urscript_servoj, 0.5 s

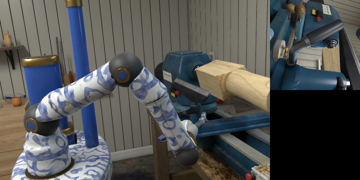R joints -58 57 13 102 85 86 -141, -6 518 982, -92 37 9, 19 23 95, 142, tips 0 -82 147, 71 41 147, -69 39 147. Torso joints 527. Camera 918 128 1348, -95 21 -23, 23 97 -8
servoj([-1.0155, 0.9939, 0.2306, 1.7752, 1.4896, 1.4926, -2.4573])
rq_move(0)
set_thumb([0.000, -0.082, 0.147])
set_index([0.071, 0.041, 0.147])
set_middle([-0.069, 0.039, 0.147])
set_torso([0.527])

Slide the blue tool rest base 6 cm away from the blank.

servoj([-0.8922, 0.9499, 0.1502, 1.8610, 1.3737, 1.6082, -2.4998])
set_middle([-0.072, 0.041, 0.146])
